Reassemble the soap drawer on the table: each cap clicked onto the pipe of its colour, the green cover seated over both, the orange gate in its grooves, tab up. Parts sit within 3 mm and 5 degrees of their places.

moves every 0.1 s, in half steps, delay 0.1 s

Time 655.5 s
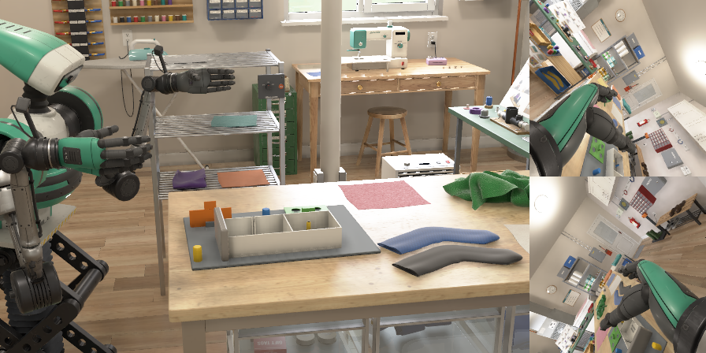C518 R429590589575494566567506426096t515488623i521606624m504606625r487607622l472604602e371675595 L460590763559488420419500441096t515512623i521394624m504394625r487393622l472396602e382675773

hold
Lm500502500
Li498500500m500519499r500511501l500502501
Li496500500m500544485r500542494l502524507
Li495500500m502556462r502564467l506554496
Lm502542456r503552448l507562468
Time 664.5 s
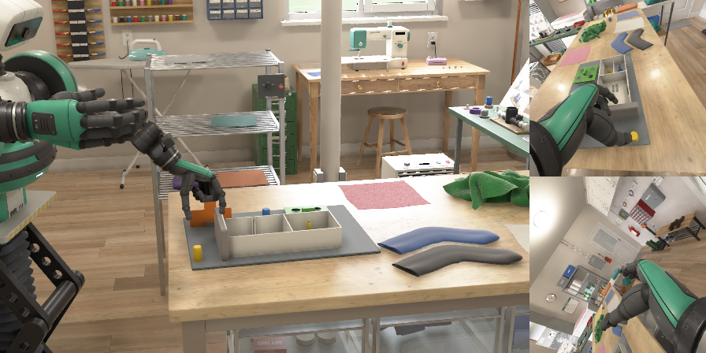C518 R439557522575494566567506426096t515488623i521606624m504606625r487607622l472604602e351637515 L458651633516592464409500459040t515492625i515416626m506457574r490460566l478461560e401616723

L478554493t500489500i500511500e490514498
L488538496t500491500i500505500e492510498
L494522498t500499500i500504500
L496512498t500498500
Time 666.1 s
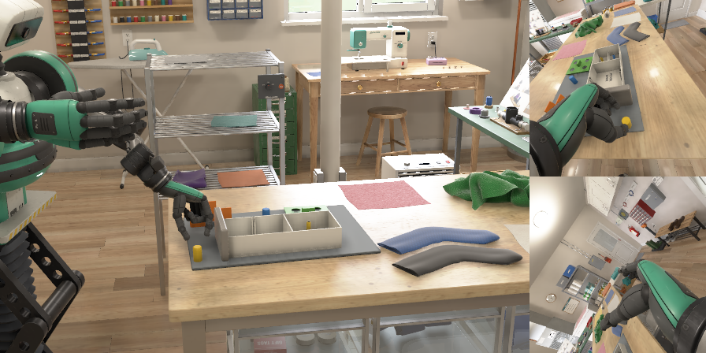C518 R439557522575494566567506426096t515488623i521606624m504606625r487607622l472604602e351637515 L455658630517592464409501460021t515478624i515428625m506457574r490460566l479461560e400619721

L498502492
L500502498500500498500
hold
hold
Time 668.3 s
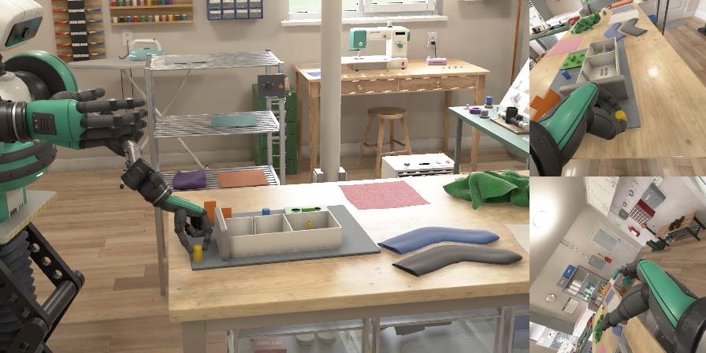C518 R439557522575494566567506426096t515488623i521606624m504606625r487607622l472604602e351637515 L455667628517591463408501460007t515469624i516436624m506457573r490460565l479461559e398623719

Lt501494498i501508498m500500499r500500498l500500499
Lt501487496i502512496m500500497r500500497l500500497
L500492500
L500476500t501487496i502512496m500500497r500500497l501499497e508488502
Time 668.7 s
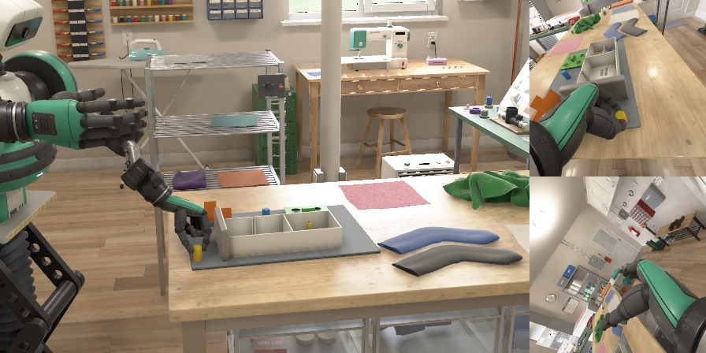C518 R439557522575494566567506426096t515488623i521606624m504606625r487607622l472604602e351637515 L455667628517591463408501460006t515468624i516438625m506457572r490460563l479461557e398623719

L502454500m500500497r500500497e512482504
L504432502m500500497l501499498e516478505
L516418507m500500497r500500497l500500498
L533408515
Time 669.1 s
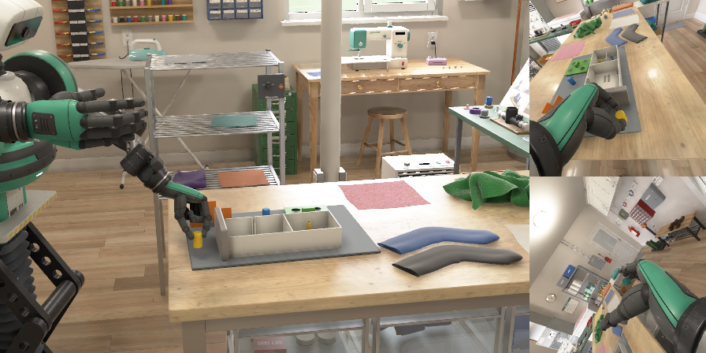C518 R439557522575494566567506426096t515488623i521606624m504606625r487607622l472604602e351637515 L455656629517591463408501460005t515468624i516438625m506457569r490460561l479460554e400619720

L553412524i501512496m500500497r500499497l500500498
L573428535498500500500
L588450543m500500497l500499498
L596470547e510472508
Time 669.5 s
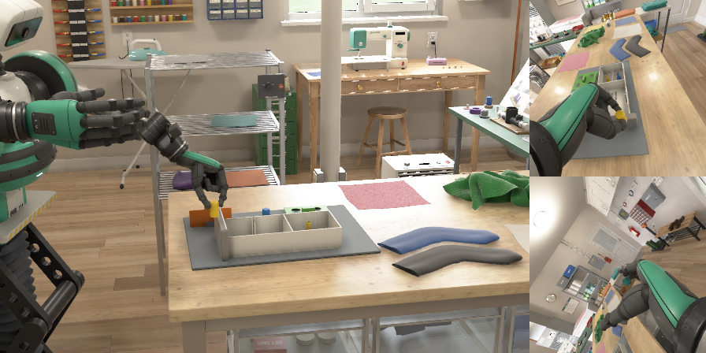C518 R439557521575494566567506426096t515488623i521606624m504606625r487607622l472604602e351637515 L468640635517591463408501460006t515468624i515438625m506457565r490460558l479460552e404613722

L600488549m500499498r500499499l500499499e512478502
L600502551e512488496
L598512551e512496492
L598520549m500499499r499498499l500499500e516500485
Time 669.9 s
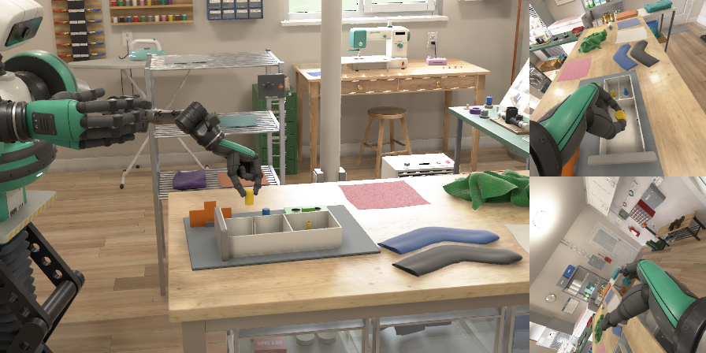C518 R439557522575494566567506426096t515488623i521606624m504606625r487607622l472604602e351637515 L489638644516591463408500461006t515468624i515438625m506456563r490459557l478459551e407609722

L598528549500498498500e519502479
L596534547
L592538545
L586546543
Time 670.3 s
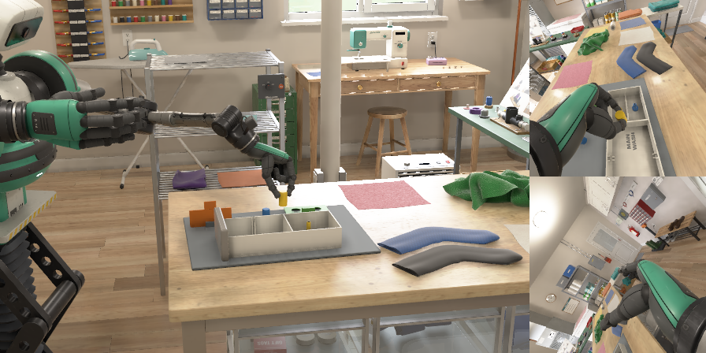C518 R439557522575494566567506426096t515488623i521606624m504606625r487607622l472604602e351637515 L512645654516591463408500460006t515468624i515438625m506455562r490457556l478458551e412609716

L569544536
L549540524
L528530513
L512520506
